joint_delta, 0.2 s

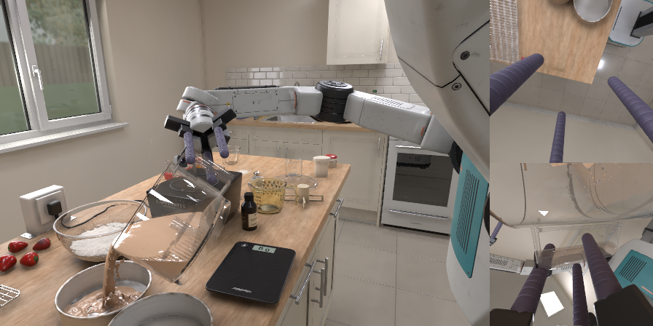R joints 103 23 83 76 18 -89 39, 550 121 1229, -56 76 -33, 9 -33 -94, 52. L joints 149 27 -9 43 35 -126 -43, 622 557 1336, 4 -15 -99, -89 -45 4, 116. Torso joints 766. Camera 253 599 1388, 41 -87 -27, -91 -42 -2

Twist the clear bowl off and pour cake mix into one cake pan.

R503503503504493506487495 L502500499503498502499500
